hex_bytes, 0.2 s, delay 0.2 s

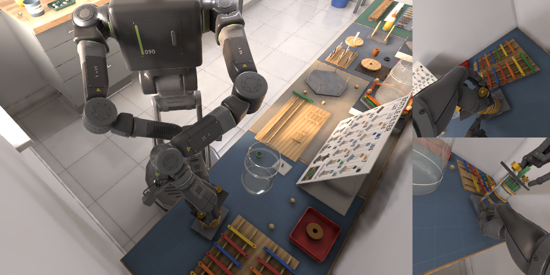R -25 883 428, 5 98 -19, 23 -20 -95, 0, tips 32 78 95, 29 110 121, 6 40 64, -10 37 59, -22 37 54. L -28 726 275, 0 100 0, -86 0 52, 30, tips 15 -25 124, 24 -69 125, 6 -69 125, -10 -40 66, -22 -40 58. Base. Camera 893, -1 79 61, 100 2 0

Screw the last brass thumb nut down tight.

800800800800800800FFF800800800800800800800800800800800800800800800800800800800800800B487FF7F080080080E80080D81A8008008008007FC7FE80C800800800
